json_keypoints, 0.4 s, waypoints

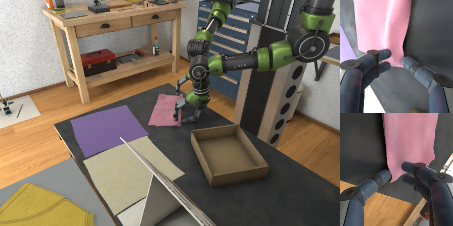R 257 -179 26, 43 -31 -85, 69 -49 53, 17, tips 0 -18 145, 12 16 147, -12 16 147. L 371 -15 26, 43 -31 -85, -70 48 -53, 17, tips 0 17 145, 12 -16 146, -12 -16 147. Base. Camera 826 645 617, -43 -70 -58, -86 51 1
{"right": {"points": [205.2, -142.2, 127.9, 244.2, -169.9, 16.3, 269.9, -187.9, 35.9], "thumb": [0.0, -17.7, 145.5], "index": [11.5, 16.5, 146.6], "middle": [-11.5, 16.3, 146.6]}, "left": {"points": [318.6, 21.2, 127.7, 358.0, -6.6, 16.2, 383.4, -24.3, 35.6], "thumb": [0.0, 17.4, 145.1], "index": [11.5, -16.2, 146.4], "middle": [-11.5, -16.3, 146.6]}, "base": [0.0, 0.0, 0.000]}

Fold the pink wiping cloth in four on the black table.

{"right": {"points": [207.1, -142.2, 146.7, 238.6, -165.0, 31.2, 268.4, -187.3, 51.5], "thumb": [0.0, -20.6, 145.5], "index": [11.5, 19.2, 146.6], "middle": [-11.5, 19.0, 146.5]}, "left": {"points": [321.2, 20.9, 146.8, 353.0, -2.2, 31.5, 382.3, -24.0, 51.5], "thumb": [0.0, 19.9, 145.1], "index": [11.5, -18.5, 146.4], "middle": [-11.5, -19.5, 146.6]}, "base": [-0.2, 0.0, 0.000]}
